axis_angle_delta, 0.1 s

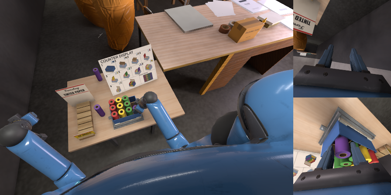R 460 -86 992, 29 29 -91, -69 72 0, 47. L 493 444 1184, 66 37 -65, -47 88 2, 47. Base. Camera 93 -23 1755, 48 -17 -86, -34 -94 0

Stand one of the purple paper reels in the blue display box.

right position: 0.1 0.0 1.9; rotation: 0.38 0.92 -0.06 0.1; gripper: 5.5
left position: 2.1 -1.7 -1.5; rotation: -0.21 0.75 -0.63 5.6; gripper: 6.3
base: 0.0 0.0 0.0
